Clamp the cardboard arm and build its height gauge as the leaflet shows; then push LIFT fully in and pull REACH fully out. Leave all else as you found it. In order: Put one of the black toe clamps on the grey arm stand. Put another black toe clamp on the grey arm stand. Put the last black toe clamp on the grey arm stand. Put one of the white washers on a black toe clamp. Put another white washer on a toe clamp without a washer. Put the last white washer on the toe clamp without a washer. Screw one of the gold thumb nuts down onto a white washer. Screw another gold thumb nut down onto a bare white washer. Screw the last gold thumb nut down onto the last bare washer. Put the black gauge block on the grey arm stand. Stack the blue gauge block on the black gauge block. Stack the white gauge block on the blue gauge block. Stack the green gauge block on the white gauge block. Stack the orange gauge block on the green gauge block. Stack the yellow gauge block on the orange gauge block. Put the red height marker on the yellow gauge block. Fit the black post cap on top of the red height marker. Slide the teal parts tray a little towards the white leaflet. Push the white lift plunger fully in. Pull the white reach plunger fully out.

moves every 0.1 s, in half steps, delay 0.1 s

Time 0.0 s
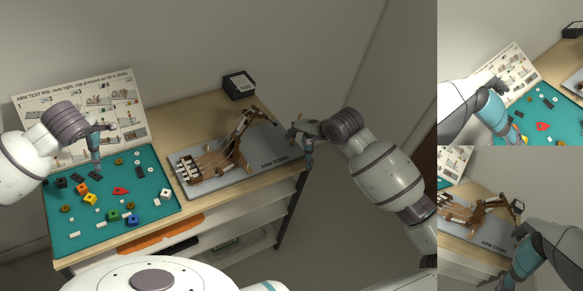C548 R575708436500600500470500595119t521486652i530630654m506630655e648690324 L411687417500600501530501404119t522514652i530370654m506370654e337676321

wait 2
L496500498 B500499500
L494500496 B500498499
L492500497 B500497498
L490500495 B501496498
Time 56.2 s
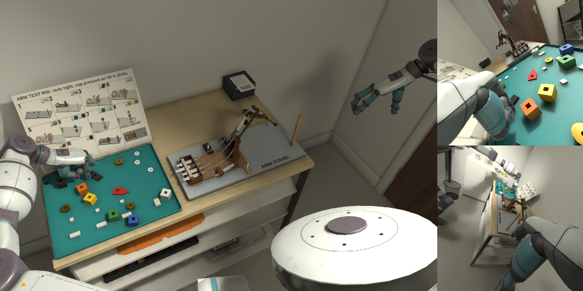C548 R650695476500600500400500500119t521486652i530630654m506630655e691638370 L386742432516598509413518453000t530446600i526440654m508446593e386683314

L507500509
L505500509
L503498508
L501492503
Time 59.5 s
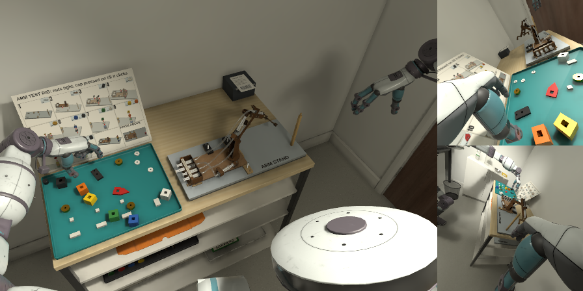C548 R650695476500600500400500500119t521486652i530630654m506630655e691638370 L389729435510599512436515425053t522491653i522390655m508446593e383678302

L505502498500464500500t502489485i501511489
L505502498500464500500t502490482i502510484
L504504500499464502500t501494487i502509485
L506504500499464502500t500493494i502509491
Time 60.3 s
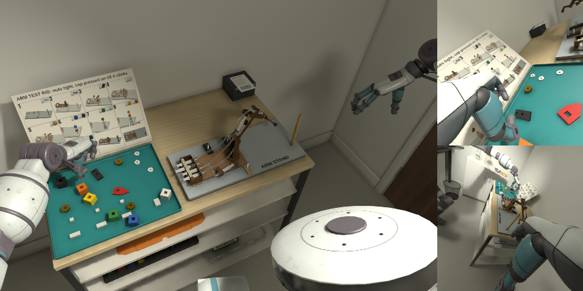C548 R650695476500600500400500500119t521486652i530630654m506630655e691638370 L391730435502599512484513402023t524472633i525412635m508446593e382677290

L506502502500464500500
L504504502498464499500t500497499i500503499m500500498
L504504502497464501500t500498500i500501500m500499500
L506504502497464501500t500498499i500502499m500500499
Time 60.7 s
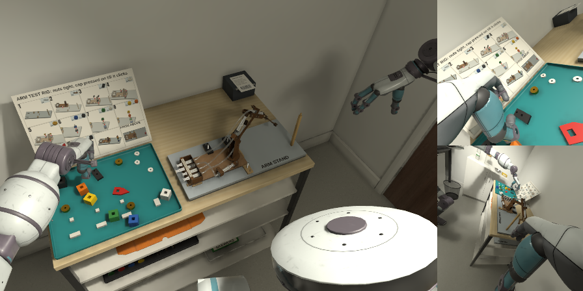C548 R650695476500600500400500500119t521486652i530630654m506630655e691638371 L392731435499599511512511401020t524471633i525414635m508446592e382677289

L506504502497464501500t500500501i500499500m500500501e498494514
L504504500497464501500
L504502500497462501500
L504504502497462501500
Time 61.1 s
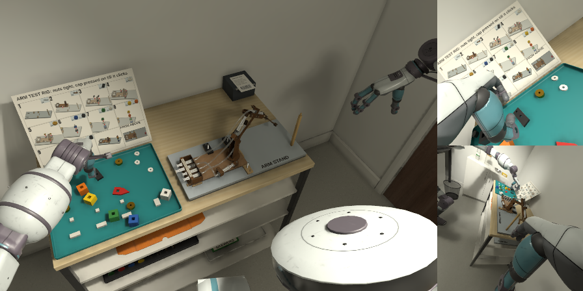C548 R650695476500600500400500500119t521486652i530630654m506630655e691638370 L393732435497600509538510408020t524470634i525414635m508446593e382676291

L503502503498464499500t500500499
L504504502498464499500
L503506499497464501500
L504506502497464501500
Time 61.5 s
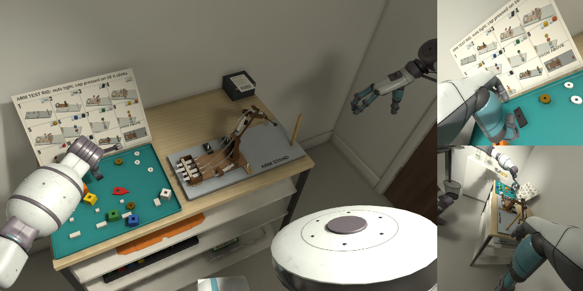C548 R650695476500600500400500500119t521486652i530630654m506630655e691638371 L393732435496600507562508422020t524470633i525414635m508446593e382677297

L504504502498464499500
L504504502496464498500e507498542
L502506501496464498500
L504504502497464501500
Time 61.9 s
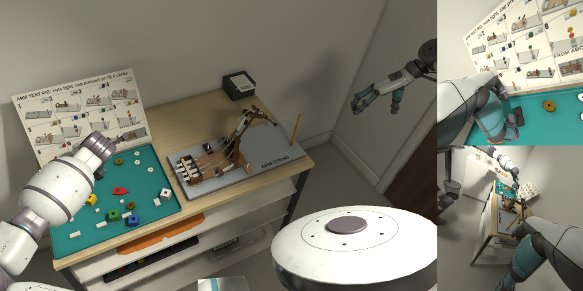C548 R650695476500600500400500500119t521486652i530630654m506630655e691638371 L394733435495600505581507442020t524470633i525414635m508446593e384677304

L503506499497464501500
L504506502496464498500
L504506502496464498500
L502504501498464499500e512498544
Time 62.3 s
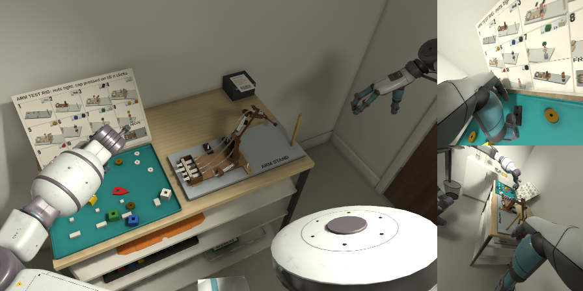C548 R650695476500600500400500500119t521486652i530630654m506630655e691638371 L394735435496600503594505466020t524470633i525414635m508446593e385678313

L502504501498464499500
L502504501498464499500
L504508502497464497500
L502506501497464497500
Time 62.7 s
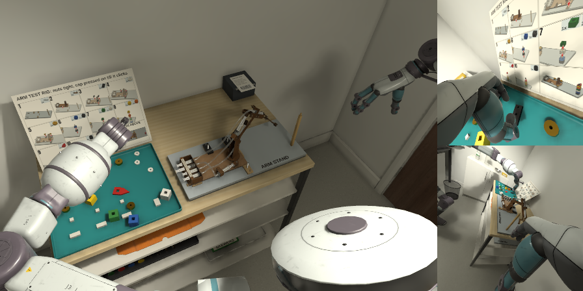C548 R650695475500600500400500500119t521486652i530630654m506630655e691638370 L394735435496600502600504493020t524470633i525414635m508446593e388678321

L502504501498464499500
L502506501498464499500
L502506501498464499500e515500537
L502506501501464498500
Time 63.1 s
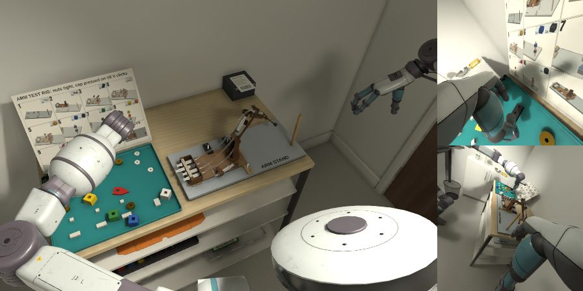C548 R650695476500600500400500500119t521486652i530630654m506630655e691638370 L395737435498600500598502521020t524470633i525414635m508446593e391680329

L502504501501466498500
L502504501499466497500e515500532
L500504500498468499500e514484529
L500502500500472500500e511476522
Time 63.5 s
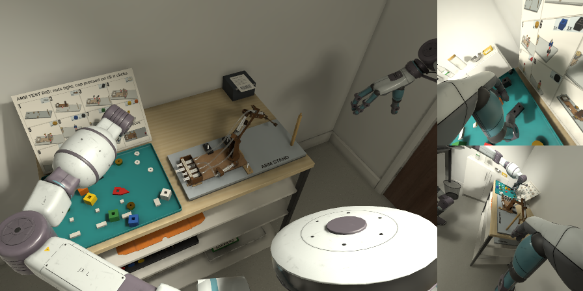C548 R650695476500600500400500500119t521486652i530630654m506630655e691638370 L395738435500600501589500546020t524470633i525414635m508446593e394680336

L500502500500476500500e509476519
L500504500501480498500e507480514
L501502503501484498500
L500502500500486500500e505488509
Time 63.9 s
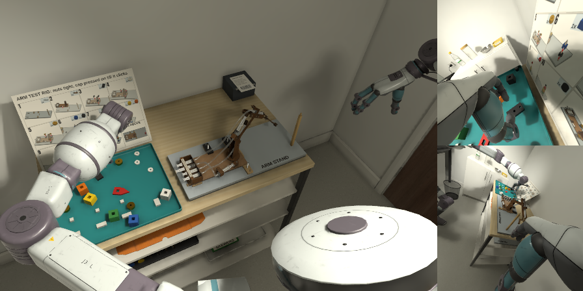C548 R650695476500600500400500500119t521486652i530630654m506630655e691638370 L395738435500600501579499561020t524470633i525414635m508446593e396676340

L500502500500490500500
L500500500500494500500
L500500500498496499500
hold
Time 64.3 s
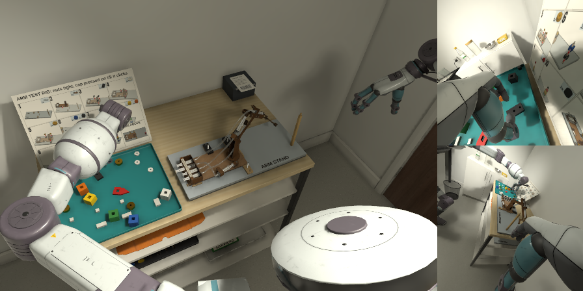C548 R650695476500600500400500500119t521486652i530630654m506630655e691638371 L395739435500600501575499566020t524470633i525414635m508446593e397674342

L500500500500498500500e502492505
hold
hold
hold
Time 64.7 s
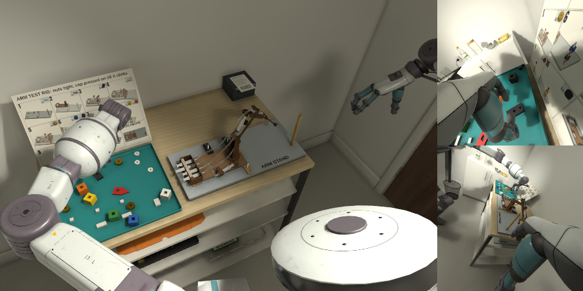C548 R650695476500600500400500500119t521486652i530630654m506630655e691638370 L395739435500600501574499567020t524470633i525414635m508446593e397673342

hold
L499516497e499496497
L498530495e499492497
L498532495e500496500
L498526499
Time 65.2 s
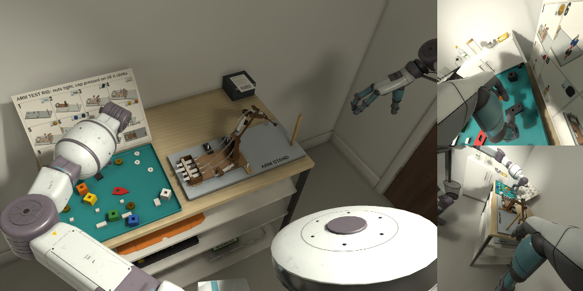C548 R650695476500600500400500500119t521486652i530630654m506630655e691638371 L395742435500600501574499567020t524470633i525414635m508446593e397672342

L500522500
L500516500
L500508500
hold
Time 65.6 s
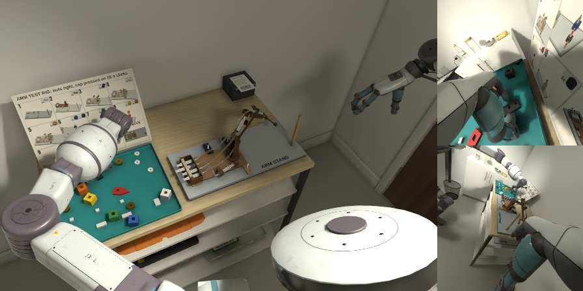C548 R650695476500600500400500500119t521486652i530630654m506630655e691638370 L395747435501600501574499567020t524470633i525414635m508446593e397674343

Lt500499500i500501500
Lt500495500i500504500
hold
Li500504500
Li500504500
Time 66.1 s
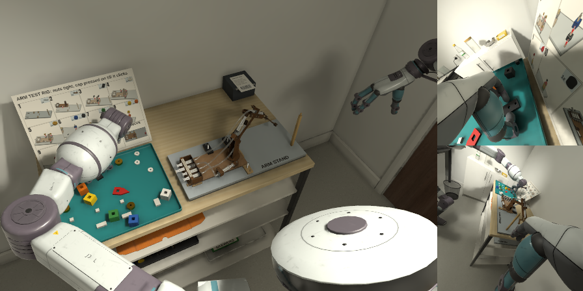C548 R650695476500600500400500500119t521486652i530630654m506630655e691638370 L395747435501600501574499567015t524467633i526417635m508446593e397674343

Lt500499500i500504500
Lt500498500i500504500
Lt500497500i500504500
Lt500497500i500504500
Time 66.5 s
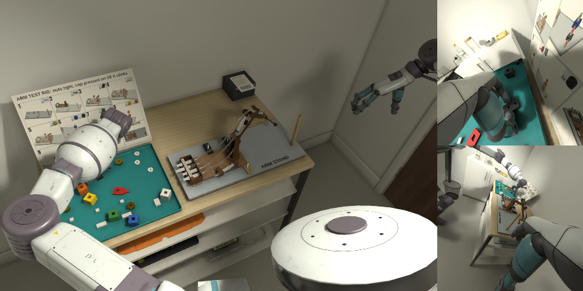C548 R650695476500600500400500500119t521486652i530630654m506630655e691638370 L395747435501600501574499567011t524464633i526421635m508446593e397674343

Lt500499500i500499500
Lt501497498i501504498m500500499
Lt501492496i502509496m500501496
Lt501488495i502513494
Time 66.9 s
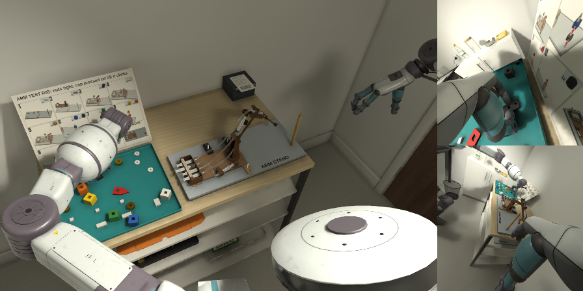C548 R650695476500600500400500500119t521486652i530630654m506630655e691638370 L395747435501600501574499567008t524462633i527423635m508446592e397674342

Lm500500496
L500500500t501487495i502513494m500500496
L500496500m500500496
L500490500m500500496
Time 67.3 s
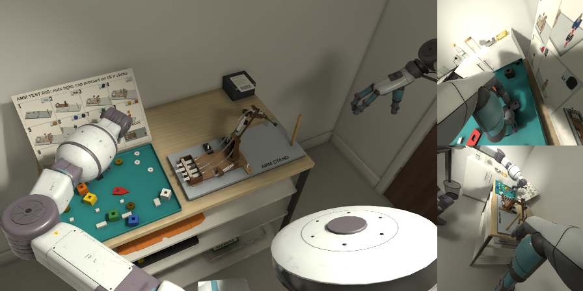C548 R650695476500600500400500500119t521486652i530630654m506630655e691638371 L395747435501600501574499567007t524462633i526424635m509446587e397674342

L500484500m500500496
L500480500
L500478500m500500496
L500476500
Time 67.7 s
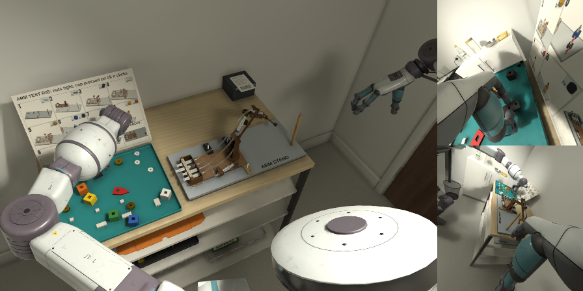C548 R650695476500600500400500500119t521486652i530630654m506630655e691638370 L395743435501600501574499567007t524462633i526424635m509446582e397673342

L500476500e501482503
L500478500m500498498e501480503
L500486500e501488503
L500496500
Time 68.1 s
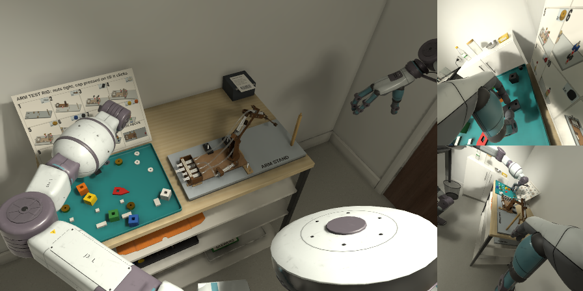C548 R650695476500600500400500500119t521486652i530630654m506630655e691639371 L395739435500600501574499567008t524462633i526424635m509445579e397670342

hold
hold
hold
L519498501500514500500
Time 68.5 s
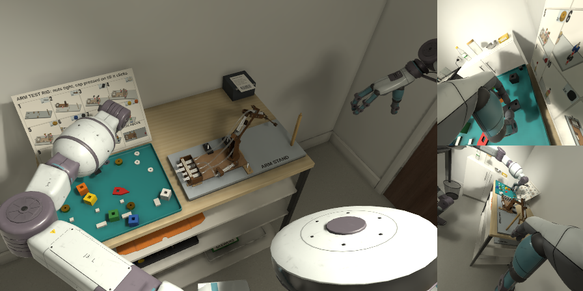C548 R650695476500600500400500500119t521486652i530630654m506630655e691639370 L395738435501600501574499567008t524462633i526424635m509444578e397669342

L540496502500528500500
L551494502500534500500
L552492500500534500500
L553494498500536500500e496486490
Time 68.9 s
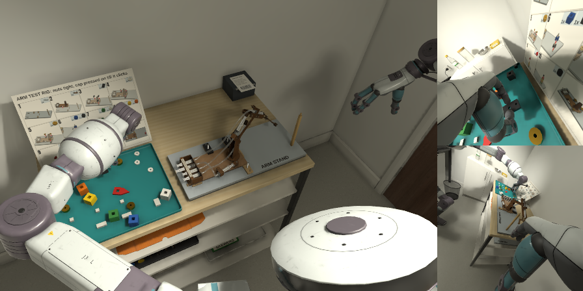C548 R650695476500600500400500500119t521486652i530630654m506630655e691639371 L403737435500600501586499551008t524462633i526424635m509444578e396669340

L553494498501536498500
L553492498501536498500
L554492496501536498500
L554490496501536498500
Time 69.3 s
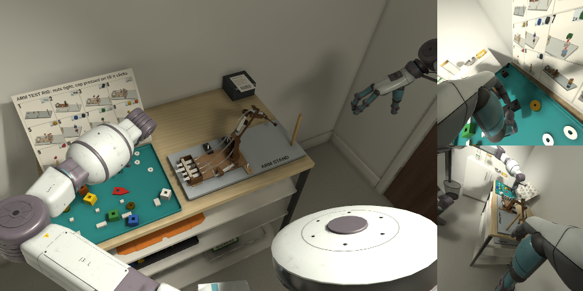C548 R650695475500600500400500500119t521486652i530630654m506630655e691638371 L415736434500600501597499525008t524462633i526424635m509444578e395667338

L554492496501536498500
L552492495500536500500
L552490495500536500500e497488492
L552490494501536498500
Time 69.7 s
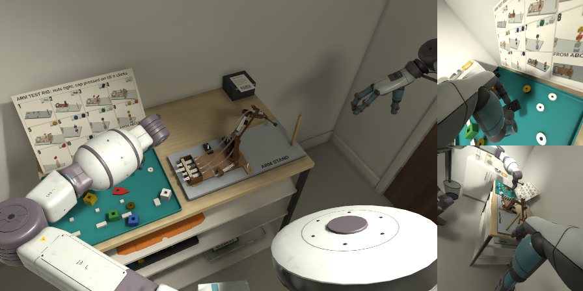C548 R650695476500600500400500500119t521486652i530630654m506630655e691638371 L427734433500600501600500497008t524462633i526424635m509444578e394666336

L552490494501536498500
L551490493499536497500
L552490494499536497500
L552490494501536498500
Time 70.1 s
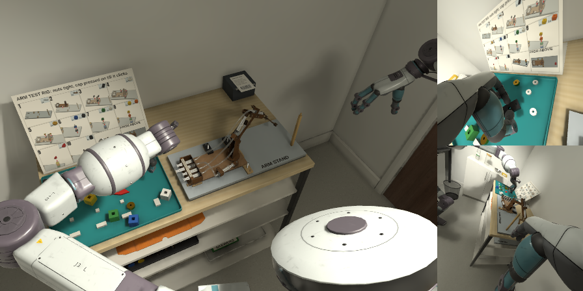C548 R650695475500600500400500500119t521486652i530630654m506630655e691638370 L438732432501600500595499470008t524462633i526424635m509444578e393665334

L552490494501536498500e494490489
L551490493501536498500
L552488494501536498500
L552492494501536498500
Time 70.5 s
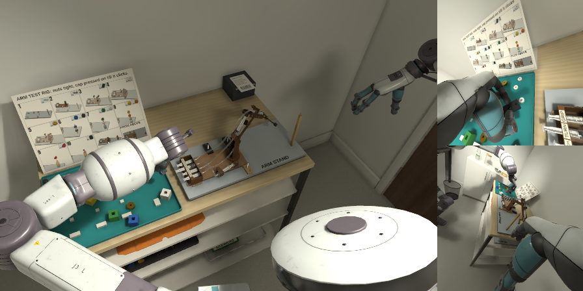C548 R650695476500600500400500500119t521486652i530630654m506630655e691638371 L450729430501600500583499445008t524462633i526424635m509444578e393664332

L552492494501536498500
L552490494499536497500
L552490495499536497500e502492496
L552492495501536498500e503488499
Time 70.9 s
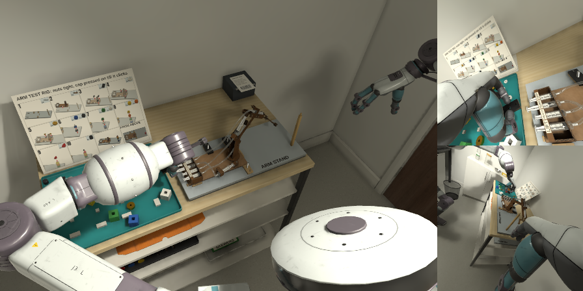C548 R650695476500600500400500500119t521486652i530630654m506630655e691638371 L462727429501600500565499424008t524462633i526424635m509444578e392664331

L554492496501536498500
L553492498501536498500
L553490498499536497500
L553492498499536497500
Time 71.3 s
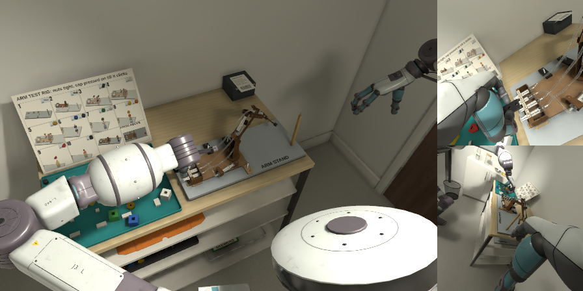C548 R650695476500600500400500500119t521486652i530630654m506630655e691638370 L473726428501600500542499409008t524462633i526424635m509444578e393662332

L552494500501536498500
L551494502501536498500e505496509
L553494502499536497500e509492515
L555494503499536497500e510492517
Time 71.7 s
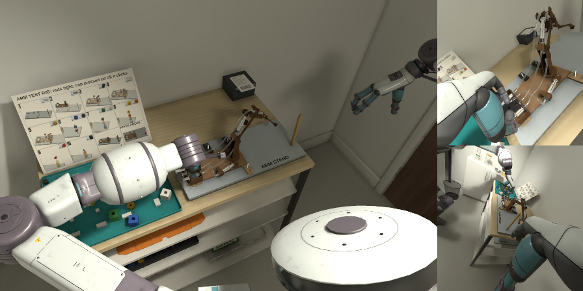C548 R650695476500600500400500500119t521486652i530630654m506630655e691638371 L485724428501600499515499401008t524462633i526424635m509444578e394662334

L553494507501536498500e511496520
L553496509501536498500e509498519
L553498509499536497500e511498522
L553500509499536497500e513500525
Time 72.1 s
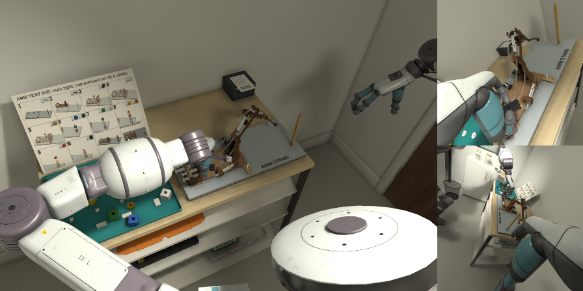C548 R650695475500600500400500500119t521486652i530630654m506630655e691638371 L497723429500600498488498401008t524462633i526424635m509444578e396660339

L554498511501536498500e518496529
L550502514501536498500e518494529
L550502516499536497500
L551502519499536497500
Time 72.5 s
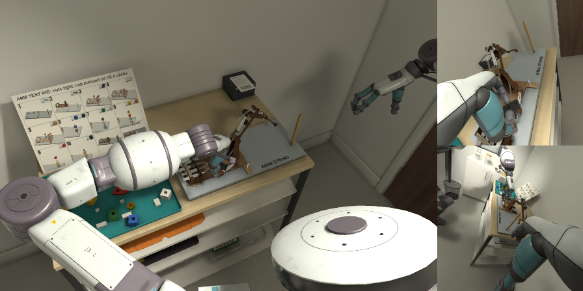C548 R650695476500600500400500500119t521486652i530630654m506630655e691638371 L508723432500600498461498408008t524462633i526424635m509444578e400659345

L551506519499536497500
L550506521500536500500
L549506522500536500500
L547506524499534497500e531506541
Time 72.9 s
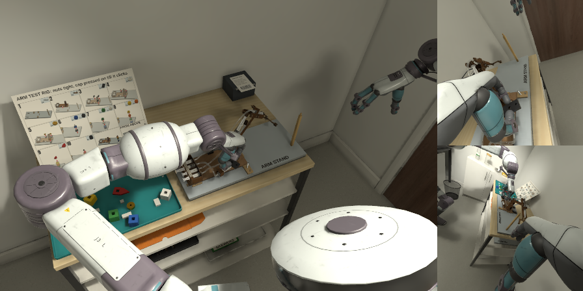C548 R650695476500600500400500500119t521486652i530630654m506630655e691638371 L520724436499600498437498422008t524462633i526424635m509444578e406660354

L544508525499534497500e530504538
L538508522501530498500
L533506520500526500500
L527506518500522500500
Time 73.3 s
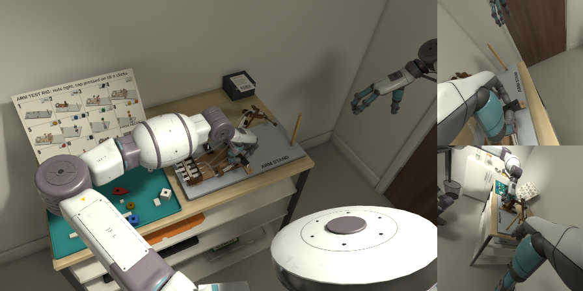C548 R650695476500600500400500500119t521486652i530630654m506630655e691638370 L529726441499600498420498440008t524462633i526424635m509444578e413661363

L522506515501518498500
L517506511501514498500
L513504510500512500500
L510502506500508500500
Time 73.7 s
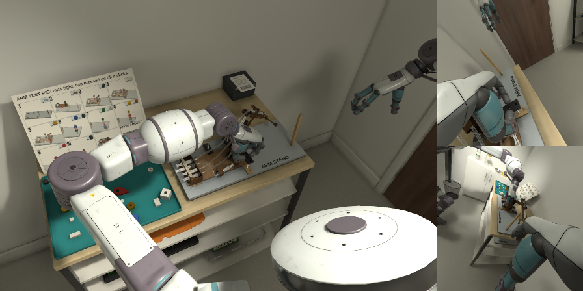C548 R650695476500600500400500500119t521486652i530630654m506630655e691638370 L533727444499600498413498451008t524462633i526424635m509444578e417664368

L507500505500506500500
L503500503
hold
hold
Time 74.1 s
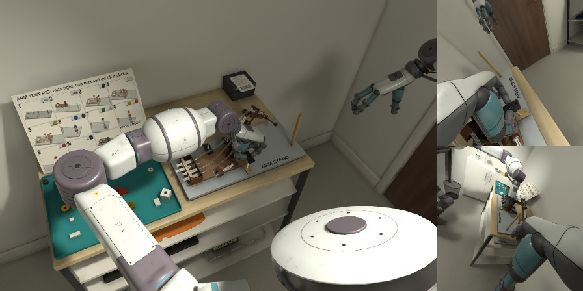C548 R650695476500600500400500500119t521486652i530630654m506630655e691638370 L535727445499600498411498454008t524462633i526424635m509444578e419665370

L500500500
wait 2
L500512500498502499500
L501522498e505502504
L501526498e505504504
L501522498500500500500
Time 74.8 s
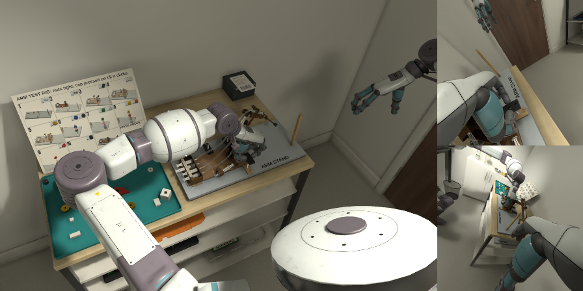C548 R650695476500600500400500500119t521486652i530630654m506630655e691638370 L535730445499600497411498455008t524462633i526424635m509444578e420666371

L501520498
L500510500
L500506500
L500506500
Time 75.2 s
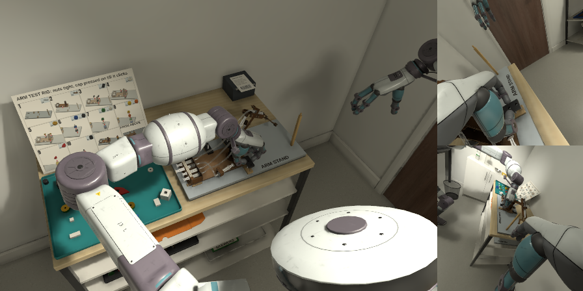C548 R650695476500600500400500500119t521486652i530630654m506630655e691638370 L535733445499600497411498455008t524462633i526424635m509444578e420667371

hold
hold
hold
L500510500
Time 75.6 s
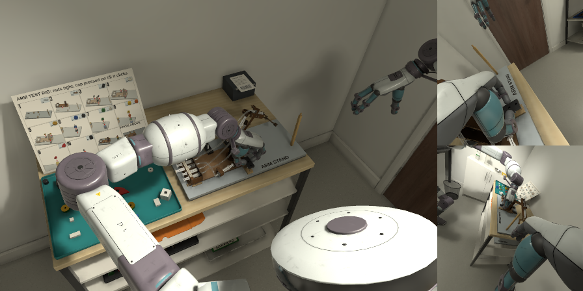C548 R650695476500600500400500500119t521486652i530630654m506630655e691638370 L535734445499600497411498455008t524462633i526424635m509444578e420668371

L500518500
L500520500
L500518500
L500514500
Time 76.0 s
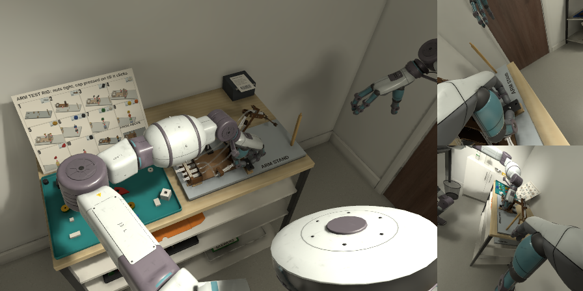C548 R650695476500600500400500500119t521486652i530630654m506630655e691638370 L535737445499600497411498455008t524462633i526424635m509444578e420669371

L500512500
L500510500
L500510500
hold
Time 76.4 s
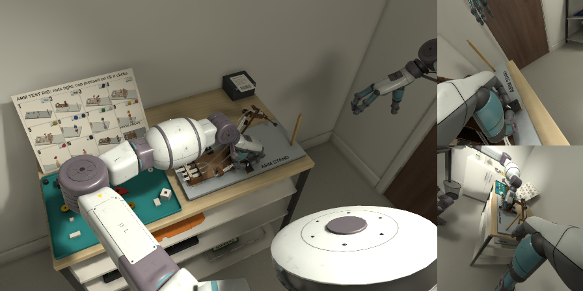C548 R650695475500600500400500500119t521486652i530630654m506630655e691638370 L535740445499600497411498455008t524463633i526424635m509444578e420671371

hold
hold
Lt501493497i501507497
Lt501500500i500501500
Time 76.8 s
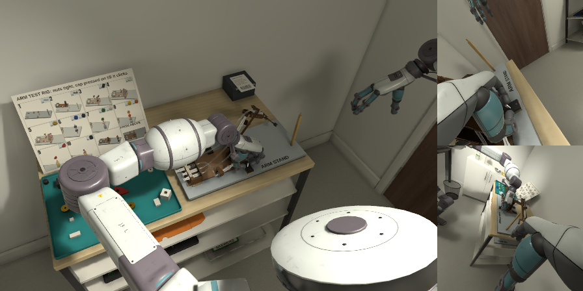C548 R650695476500600500400500500119t521486652i530630654m506630655e691638370 L535741445499600497411498455008t524463633i526424635m509444578e420671371

Lt500501500i500499500
hold
L500502500t500502500i500498500
Li500498500
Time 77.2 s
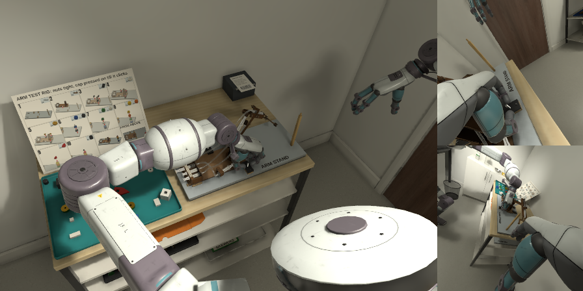C548 R650695476500600500400500500119t521486652i530630654m506630655e691638370 L535740445499600497411498455009t525463633i526423635m509444578e420671371

Lt500506502i499495500m500500501
Lt500505500i499494500m500501506
Lt500503500i499495500m500500507
Lm500500507
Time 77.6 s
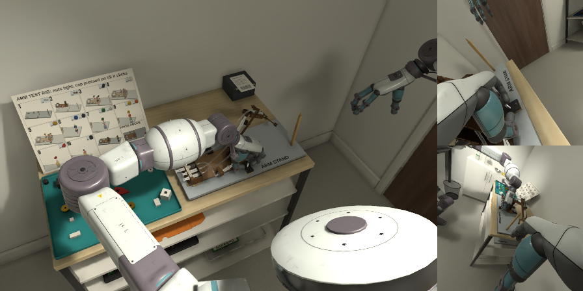C548 R650695476500600500400500500119t521486652i530630654m506630655e691638371 L535741445499600497411498455016t524468634i526418635m509444580e420671371

Lm500500507
Lm500501506
Lm500501505
hold
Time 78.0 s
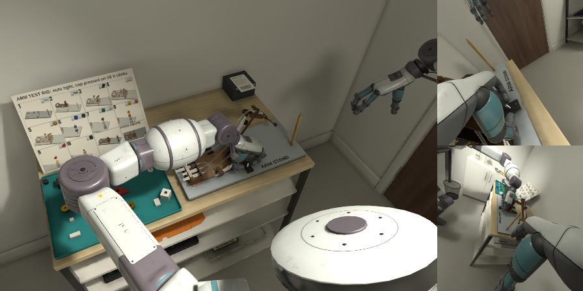C548 R650695476500600500400500500119t521486652i530630654m506630655e691638370 L535741445499600497411498455018t524469634i525416635m508445590e420671371

Lm500500502
L500490500e502488501
L499472502
L502458501
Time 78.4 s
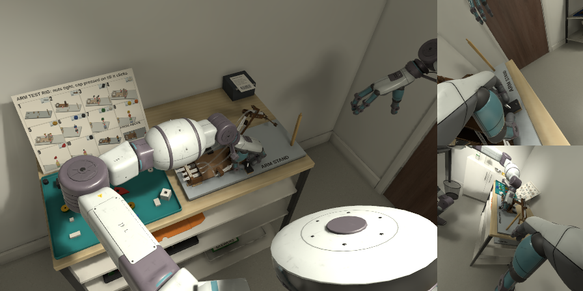C548 R650695476500600500400500500119t521486652i530630654m506630655e691638370 L535740445499600497411498455017t524469634i525416635m508446593e420671371

L500454500
L485460494500506500500
L459470483500516500500e474492474
L432476476500524500500
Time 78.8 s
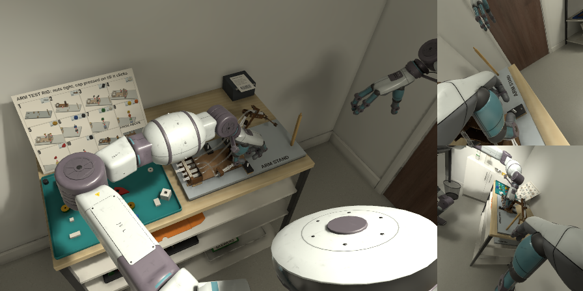C548 R650695476500600500400500500119t521486652i530630654m506630655e691638370 L534731444499600497410498457017t524469634i525416635m508446593e419667370

L412476472501530498500
L400480476501534498500e454516449
L395486483498534499500e461516454
L395492491497534501500e471514464
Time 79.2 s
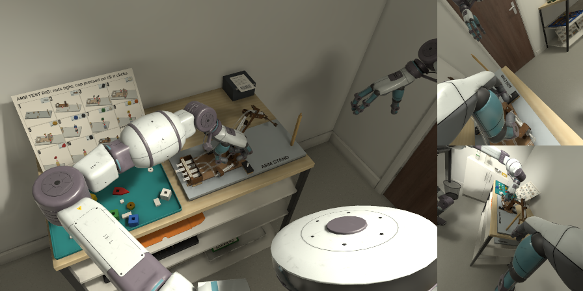C548 R650695475500600500400500500119t521486652i530630654m506630655e691638370 L516726439499600499403499477018t524469634i525416635m508445593e409669359

L395498498497534501500e476514469
L393500501500534500500e482512475
L393506503500534500500e489510485
L393510508499534502500e493510491
